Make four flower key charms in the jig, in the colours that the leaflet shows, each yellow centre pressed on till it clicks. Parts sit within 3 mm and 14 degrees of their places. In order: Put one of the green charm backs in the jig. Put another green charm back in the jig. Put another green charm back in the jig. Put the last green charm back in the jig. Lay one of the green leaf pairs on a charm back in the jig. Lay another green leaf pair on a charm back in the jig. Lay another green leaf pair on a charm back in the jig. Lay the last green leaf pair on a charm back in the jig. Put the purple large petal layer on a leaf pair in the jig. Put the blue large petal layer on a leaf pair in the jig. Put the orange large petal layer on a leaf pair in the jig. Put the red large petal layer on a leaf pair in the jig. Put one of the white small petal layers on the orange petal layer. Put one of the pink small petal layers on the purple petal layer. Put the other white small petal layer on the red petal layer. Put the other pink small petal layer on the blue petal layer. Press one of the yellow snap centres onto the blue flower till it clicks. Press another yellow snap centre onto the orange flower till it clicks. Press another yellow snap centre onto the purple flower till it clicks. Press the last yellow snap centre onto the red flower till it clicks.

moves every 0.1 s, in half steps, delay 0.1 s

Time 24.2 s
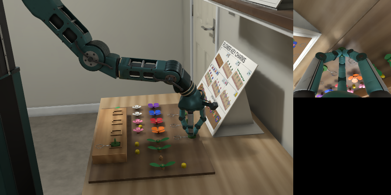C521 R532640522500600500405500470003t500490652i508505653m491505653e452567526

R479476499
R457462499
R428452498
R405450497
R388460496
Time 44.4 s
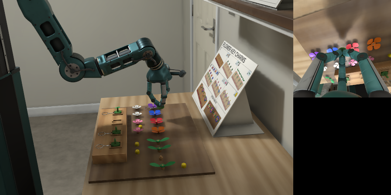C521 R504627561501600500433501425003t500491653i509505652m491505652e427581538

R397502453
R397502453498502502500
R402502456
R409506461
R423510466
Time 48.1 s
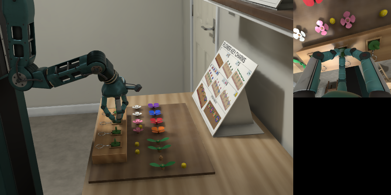C521 R464632543500600500433500426016t500483653i514508653m486508652e387585535

R500494500
R500486500
R500476500
R500470500
R500472500
R500480500
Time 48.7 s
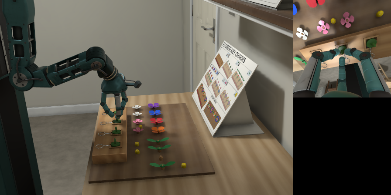C521 R464627543500600500433500426017t500483653i514508653m485508652e388585535

hold
hold
hold
Rt500497501i503502501m497502501
Rt500481505i517510505m483510505
Rt500460506i538522506m462522506
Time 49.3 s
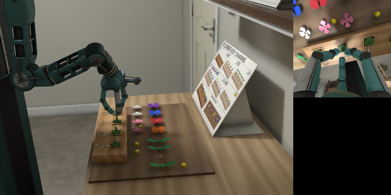C521 R464625543500600500433500426026t500479654i518510654m482511654e388585535

Rt500447501i551529500m450529500
Rt500453496i544526495m456525495
Rt500469494
Rt500484496
hold
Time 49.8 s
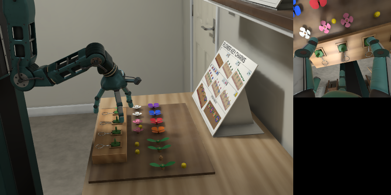C521 R464625543500600500433500426146t500419654i571541654m429541653e388585535

Rt500497499
hold
R499498504t500501500
R498496509500498500500t500501500
R491494525500494500500
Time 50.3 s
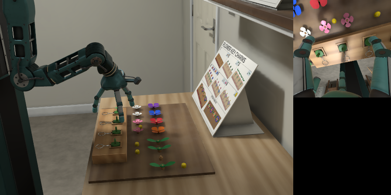C521 R464625544500600500433500426148t500415653i573542653m427542652e388585534

R480492548502488500500
R471492572502484502500
R464492588502482502500
R461494599502480502500
R459498601502478502500
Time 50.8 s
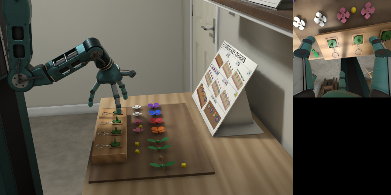C521 R457623560499600500443500418148t500416653i573542653m427542652e386584531

R459500601505478503500
R459502601505478503500
R460508603505478503500
R462518603504478501500
R462528597504480501500
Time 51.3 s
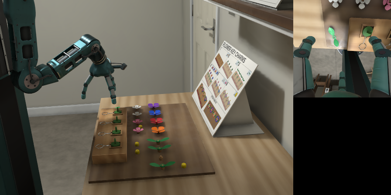C521 R447624586498600502460501408148t500416653i573542653m427542652e392585528

R465538590504482501500
R470540574502484502500
R478538556502488502500
R488530538504492501500
R494520520
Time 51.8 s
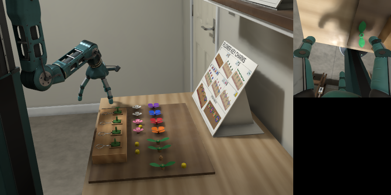C521 R439634605497600502473501404148t500416653i573542653m427542652e399586533

R498508509502498500500
hold
hold
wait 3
R500510500
R500520500
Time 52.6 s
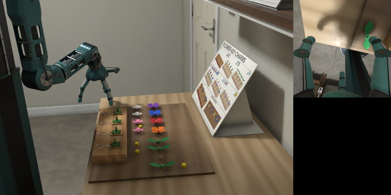C521 R438635607497600504474503403148t500416653i573542653m427542652e399586533

R500526500
R500528500
R500522500
R500514500
R500506500
